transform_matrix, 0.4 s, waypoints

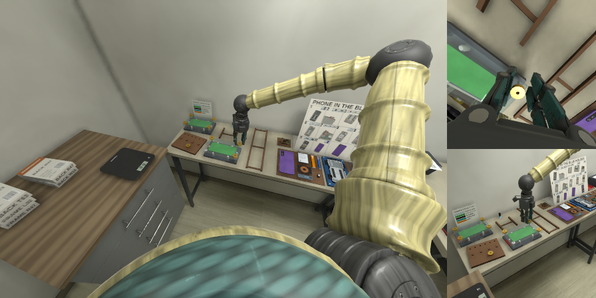R 706 -324 70, -1 -1 -100, -26 -97 1, 31. Base. Head -19 46. Camera 128 -27 663, 66 -23 -72, -33 -95 0
matrix: 0.966 -0.256 -0.012 0.706 -0.257 -0.967 -0.005 -0.324 -0.011 0.008 -1.000 0.070; gripper: 0.031
base: 0.000 0.000 0.000
head: -0.331 0.802

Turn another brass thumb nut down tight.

matrix: 0.966 -0.257 -0.008 0.670 -0.257 -0.966 -0.009 -0.310 -0.006 0.010 -1.000 0.071
base: 0.000 0.000 -0.001
head: -0.329 0.802
